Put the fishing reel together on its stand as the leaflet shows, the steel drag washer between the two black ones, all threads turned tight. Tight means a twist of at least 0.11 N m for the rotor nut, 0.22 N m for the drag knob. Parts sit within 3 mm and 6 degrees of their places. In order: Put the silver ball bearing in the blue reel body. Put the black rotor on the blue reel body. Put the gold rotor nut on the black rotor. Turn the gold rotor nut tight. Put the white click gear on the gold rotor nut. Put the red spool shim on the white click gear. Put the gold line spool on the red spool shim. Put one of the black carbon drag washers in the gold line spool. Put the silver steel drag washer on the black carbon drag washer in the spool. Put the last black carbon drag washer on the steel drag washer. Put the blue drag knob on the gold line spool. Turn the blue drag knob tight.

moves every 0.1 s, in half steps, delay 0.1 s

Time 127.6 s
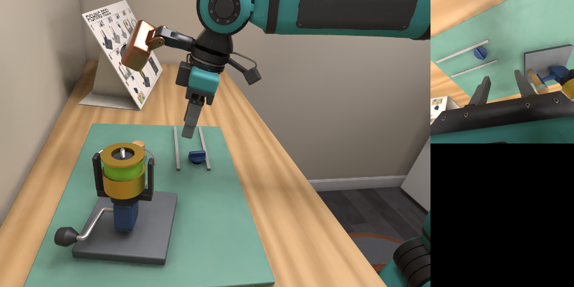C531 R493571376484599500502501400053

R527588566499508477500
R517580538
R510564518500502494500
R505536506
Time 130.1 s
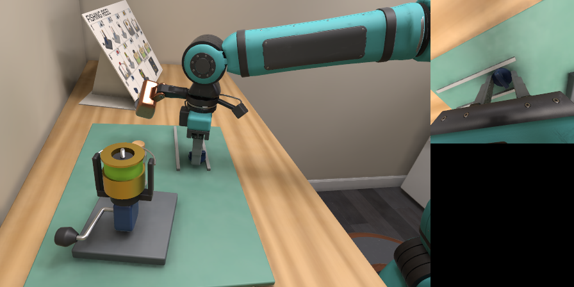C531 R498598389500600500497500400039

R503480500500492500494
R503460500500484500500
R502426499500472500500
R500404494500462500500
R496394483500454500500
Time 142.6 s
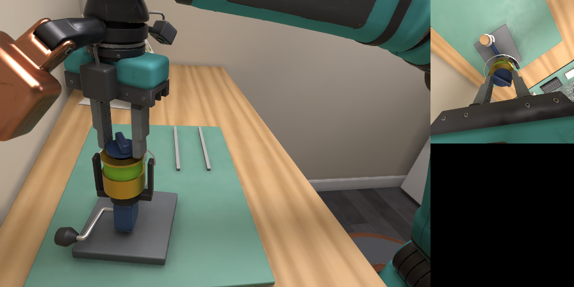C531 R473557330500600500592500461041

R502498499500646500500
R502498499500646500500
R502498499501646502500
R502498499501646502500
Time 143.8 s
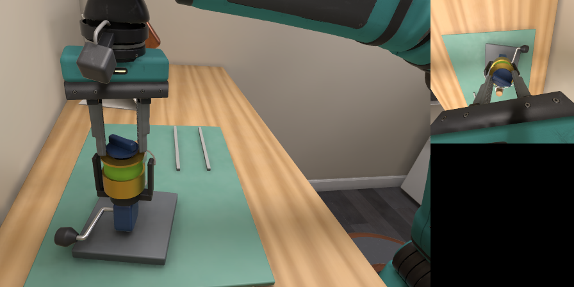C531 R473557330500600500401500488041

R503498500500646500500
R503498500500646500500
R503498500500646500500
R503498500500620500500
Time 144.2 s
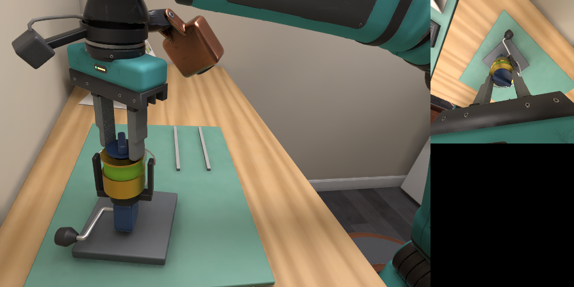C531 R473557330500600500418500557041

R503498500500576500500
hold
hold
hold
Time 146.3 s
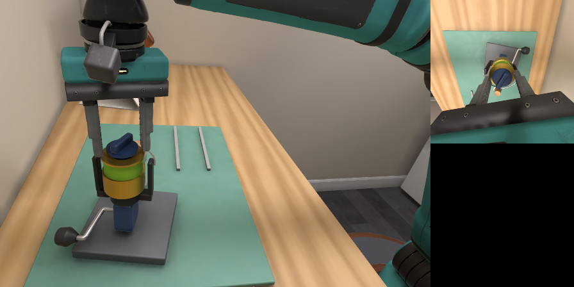C531 R473557330501600500413501451050

R503498500498356501500
R503496500501354502500
R502496499501354502500
R502496499498354501500
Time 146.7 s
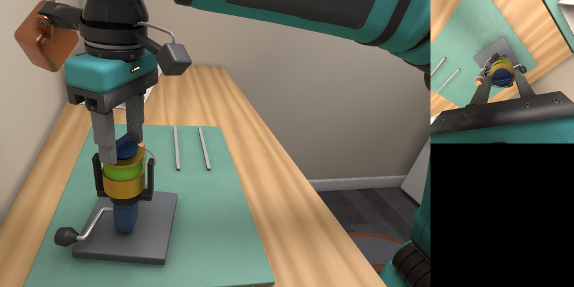C531 R473557330501600500477500403050

R503496500498354501500
R503498500498354501500
R504498499500354500500
R504498499500356500500
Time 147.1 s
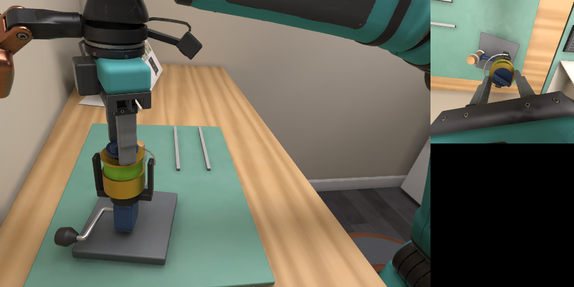C531 R473557330500600500557500418050

R503496500500356500500
R503496500500356500500
R503496500500354500500
R502498499500354500500
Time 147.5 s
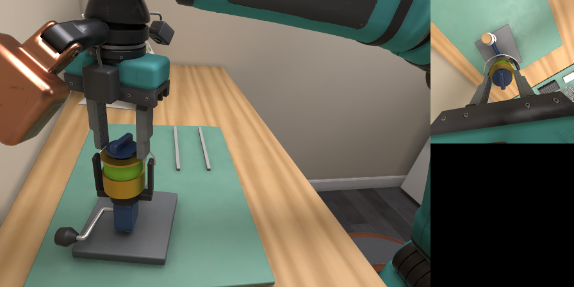C531 R473557330499600500600501498050

R502498499500354500500
R502496499502354499500
R503496500502354499500
R504496499502356499500
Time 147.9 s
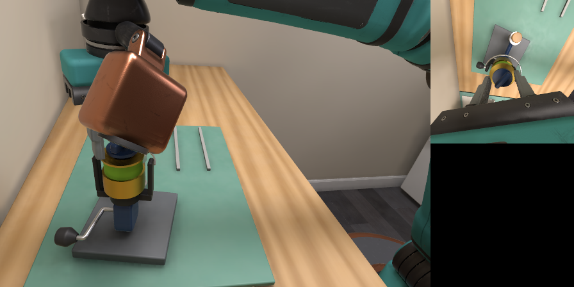C531 R473557330499600500568500573050

R504498499502364499500
R504498499500402500500
R502498499500446500500
hold
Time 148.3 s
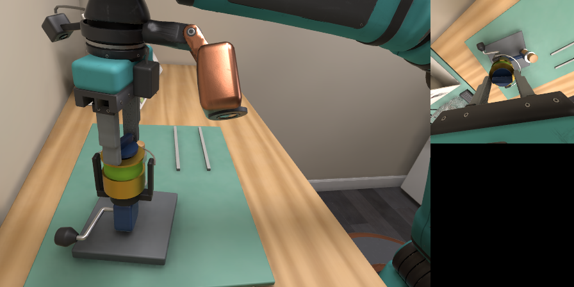C531 R473557330500600500508500600050

hold
hold
R504496499
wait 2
R504496499
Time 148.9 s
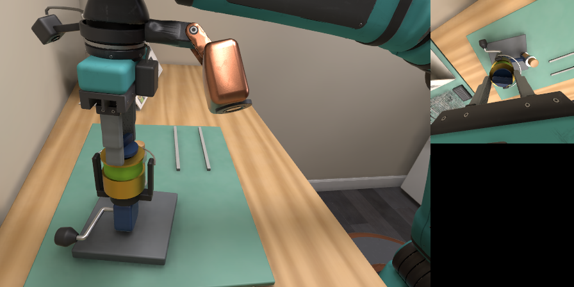C531 R473557330500600500500500600050

hold
hold
R504496499500500500479
hold
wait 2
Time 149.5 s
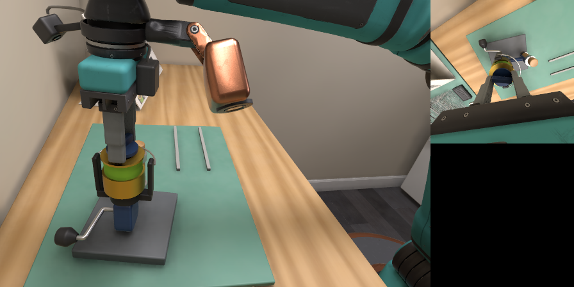C531 R473557330500600500500500600040

R504498499500524500500
R504498499500570500500
R504498499500612500500
R504498499500636500500
R504498499500644500500
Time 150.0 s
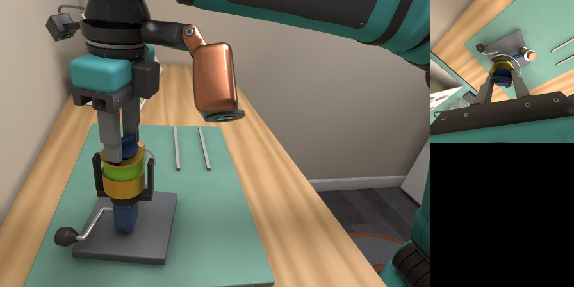C531 R473557330500600500530500596040

R504498499500646500500
R504498499500646500500
R504498499500646500500
R504498499500646500500
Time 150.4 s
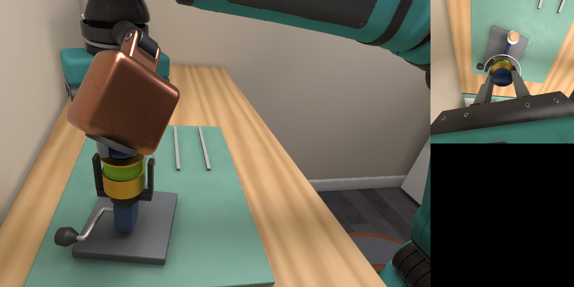C531 R473557330500600500594500534040

R504498499500648500500
R504498499500648500500
R504498499500648500500
R504498499500646500500
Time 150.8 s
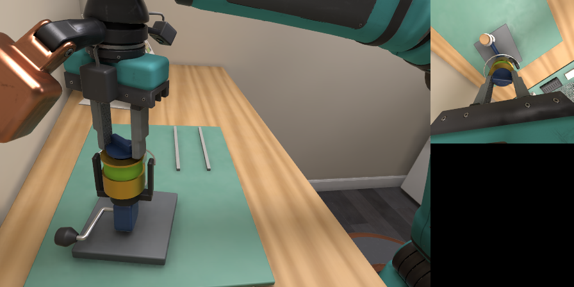C531 R473557330500600500588500452040

R504498499500646500500
R504498499500646500500
R504498499500648500500
R504498499500648500500
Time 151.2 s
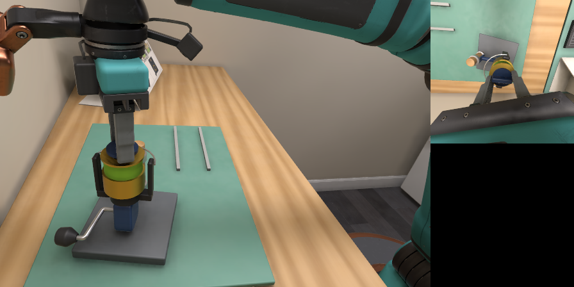C531 R473557330500600500534500406040

R504498499500646500500
R504498499500646500500
R506498498500646500500
R506498498500648500500
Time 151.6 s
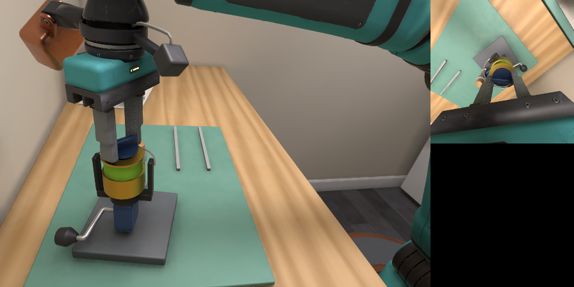C531 R473557330500600500452500412040

R504498499500648500500
R504498499500646500500
R504498499500646500500
R504498499500646500500
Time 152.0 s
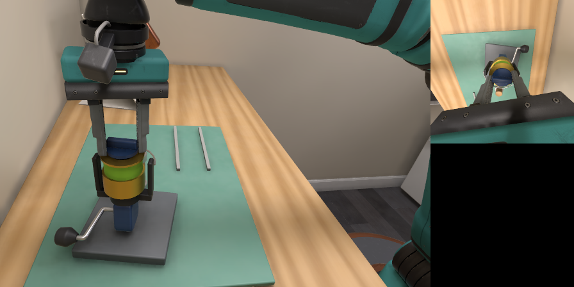C531 R473557330500600500403500477040

R504498499500646500500
R503498497500646500500
R503498497500646500500
R503498497500622500500
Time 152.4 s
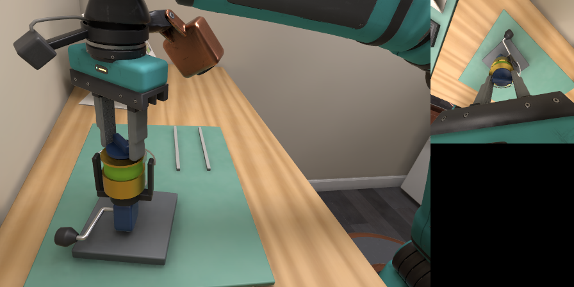C531 R473557330500600500418500557040

R503498497500576500500
R503498497500534500500
hold
hold
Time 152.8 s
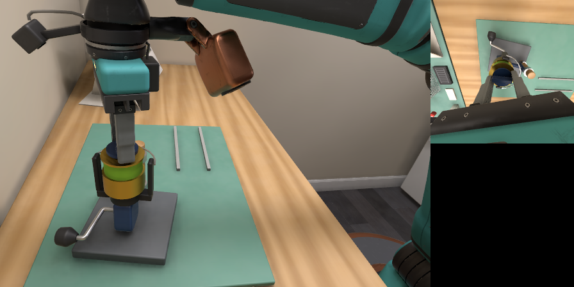C531 R473557330500600500459500591040

hold
R504498499500498500510
hold
hold
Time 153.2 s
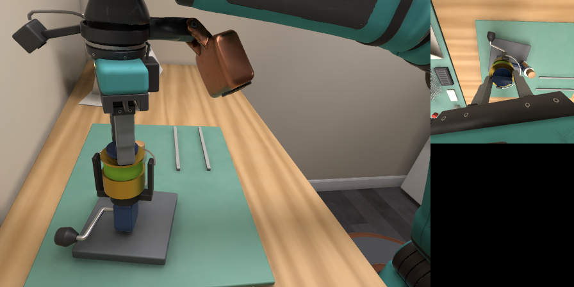C531 R473557330500600500460500591050

R503496500
R503496500500492500500
R502496499500454500500
R502496499500408500500
R502496499500374500500
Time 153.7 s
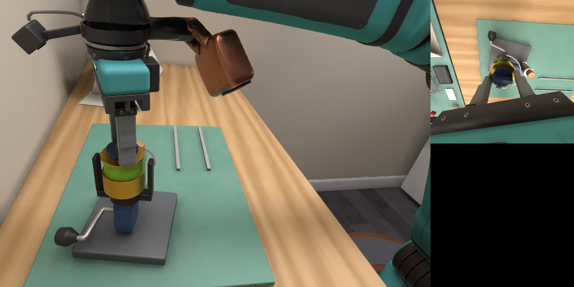C531 R473557330500600500454500589050

R503498500500358500500
R504498499500356500500
R504498499500354500500
R504496499501354502500
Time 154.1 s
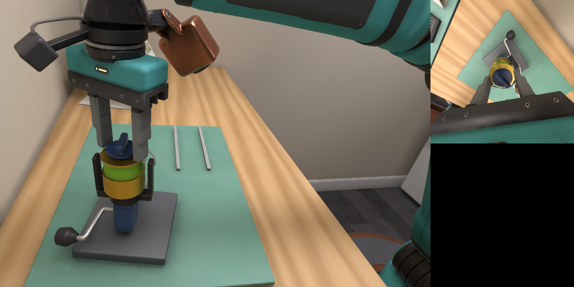C531 R473557330500600500406500533050

R503496500501354502500
R503496500500354503500
R503496500500356500500
R503498500500356500500
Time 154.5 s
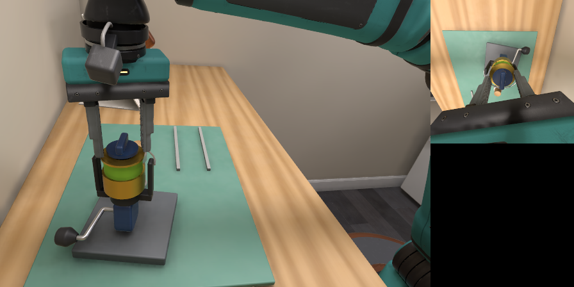C531 R473557330500600500418500443050

R503498497500354500500
R503498497498354501500
R504496499498354501500
R503496500498356501500
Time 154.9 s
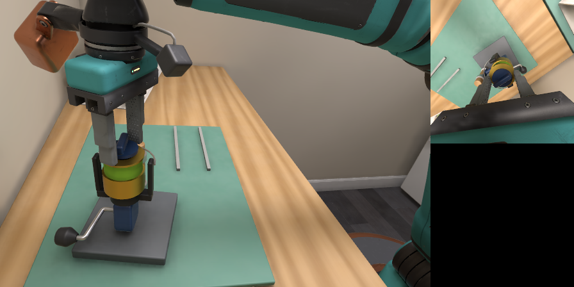C531 R473557329501600500478500403050

R503496500500354500500
R503498500500354500500
R503498500500354500500
R503496500498356501500
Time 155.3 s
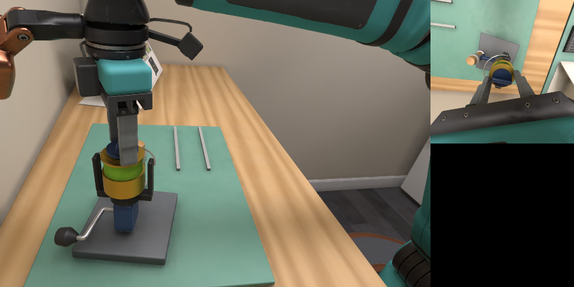C531 R473557330500600500557500418050

R503496500500356500500
R502496499500356500500
R502498499500354500500
R502498499499354498500
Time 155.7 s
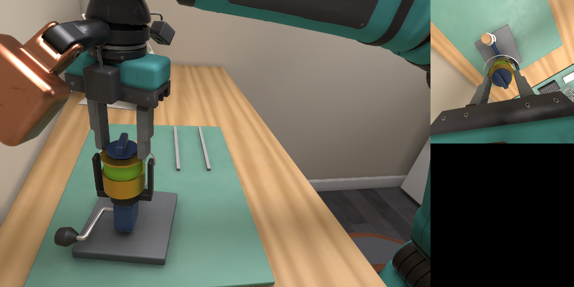C531 R473557330500600500600500498050

R503498500499354498500
R504496499502354499500
R504496499500354500500
R504496499500354500500
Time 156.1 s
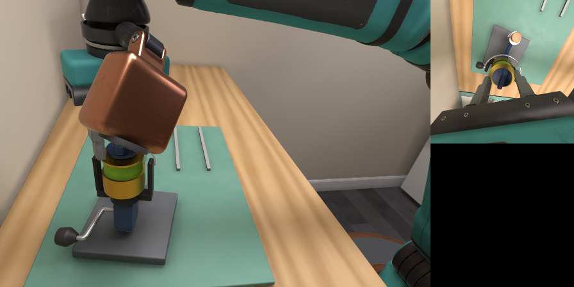C531 R473557330500600500576500566050

R503498500500364500500
R503498500502402499500
hold
R502496499502482499500
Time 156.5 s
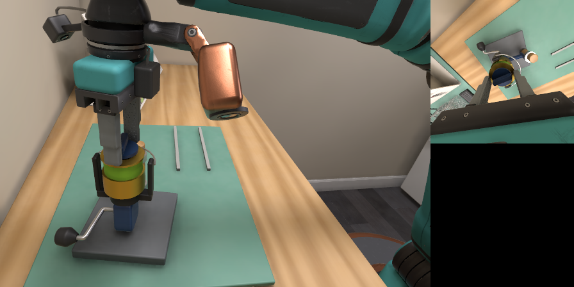C531 R473557330500600499508501600050

hold
hold
hold
R504498499501500502480
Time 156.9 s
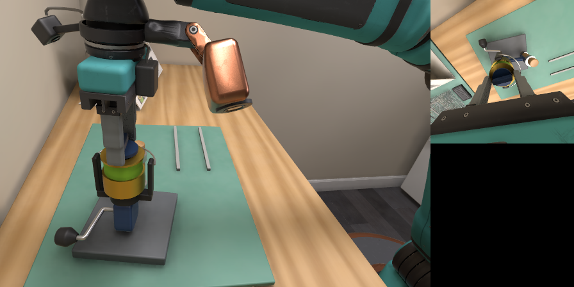C531 R473557330500600500500500600050

hold
hold
hold
R504498499500526500500
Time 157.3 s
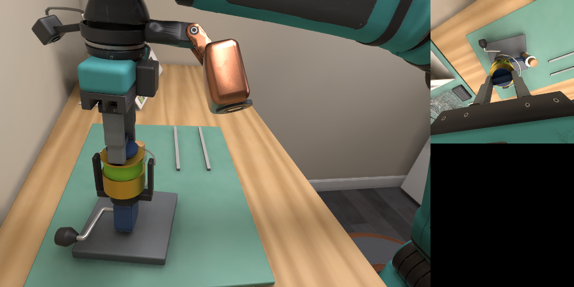C531 R473557330500600500500500600041

R504498499500570500500
R504498499500612500500
R504498499500636500500
R504498499500644500500
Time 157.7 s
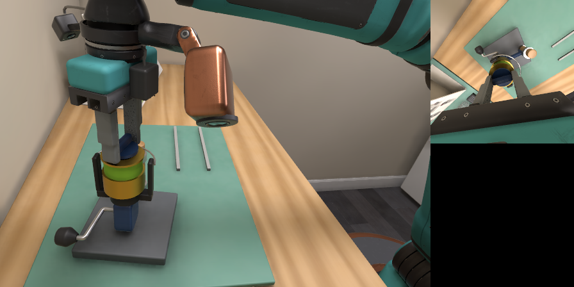C531 R473557330500600500539500592041

R504498499500646500500
R504498499500648500500
R504498499500648500500
R504498499500648500500
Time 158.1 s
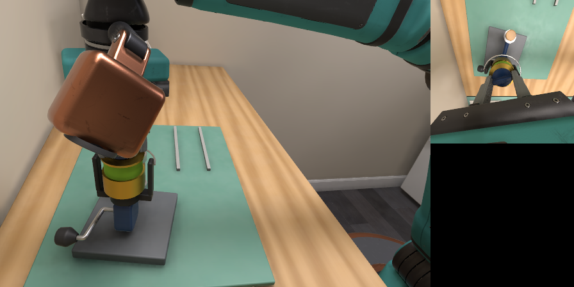C531 R473557330500600500597500523041

R504498499500646500500
R504498499500646500500
R504498499500646500500
R504498499500648500500
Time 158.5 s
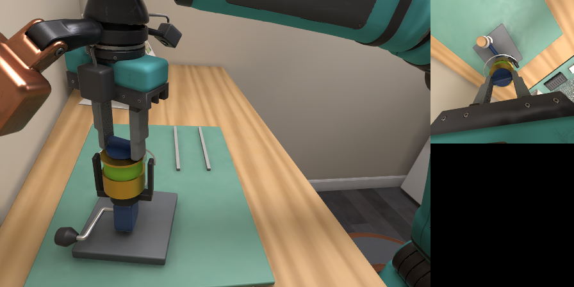C531 R473557330500600500588500452041

R504498499500648500500
R504498499500648500500
R504498499500646500500
R504498499500646500500
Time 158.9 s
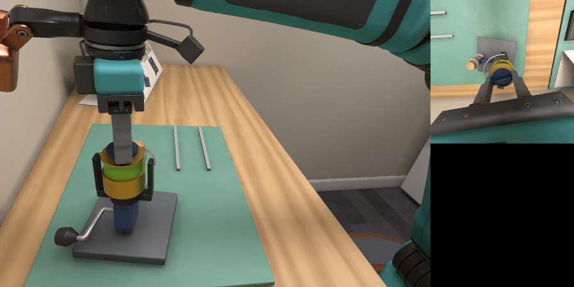C531 R473557330500600500523500403041

R504498499500646500500
R504498499500646500500
R504498499500648500500
R504498499500648500500
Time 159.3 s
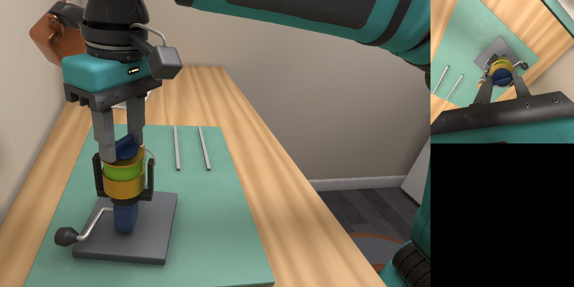C531 R473557330500600500444500417041

R504498499500648500500
R504498499500646500500
R504498499500646500500
R504498499500646500500
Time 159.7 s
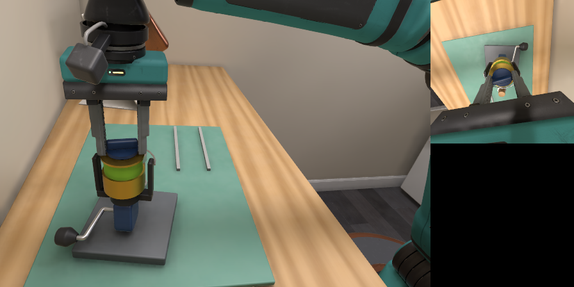C531 R473557330500600500401500487041

R504498499500646500500
R503498497500646500500
R503498497500646500500
R503498497500620500500
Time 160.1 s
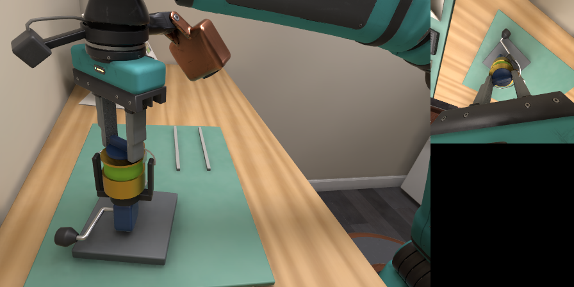C531 R473557330500600500424500565041

R504498499500576500500
hold
hold
hold
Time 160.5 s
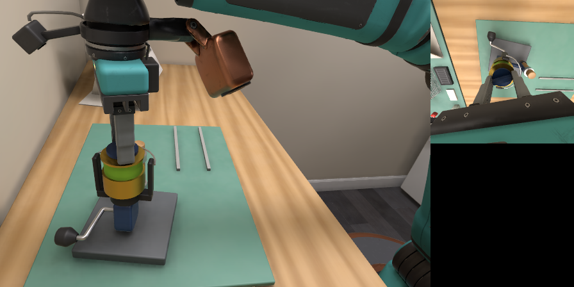C531 R473557330500600500459500591041

hold
R504498499500500500510
R504498499500500500509
hold
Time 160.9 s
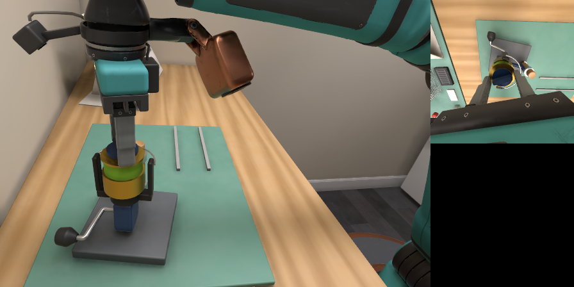C531 R473557330500600500460500591051

R502496499
R502496499500492500500
R502496499500456500500
R503496500500412500500
R503496500501378502500
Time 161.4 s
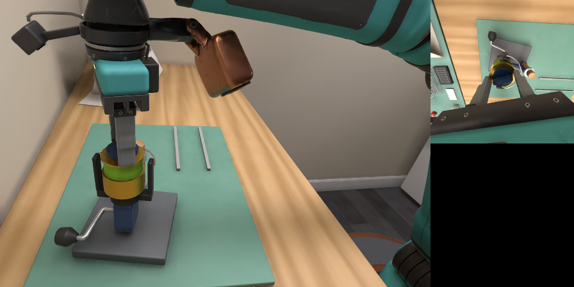C531 R473557329500600500449500586050

R503498500501364502500
R504498499501362502500
R504498499500362500500
R504496499500362500500
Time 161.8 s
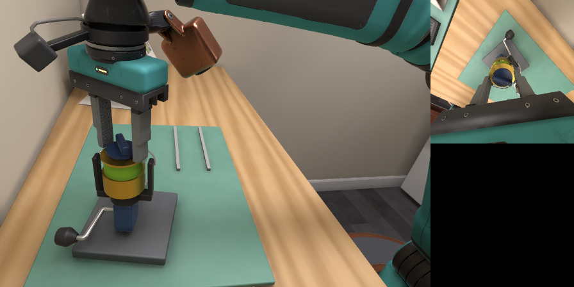C531 R473557330500600500407500536050

R503496500500362500500
R502496499501362502500
R502498499501362502500
R503498497500362503500
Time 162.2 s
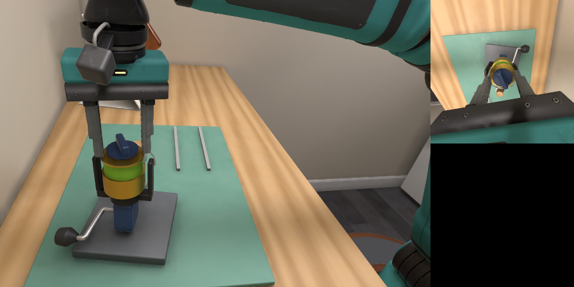C531 R473557330500600500413500450050

R504498499500362500500
R503496500500362500500
R503496500500362500500
R503496500498362501500
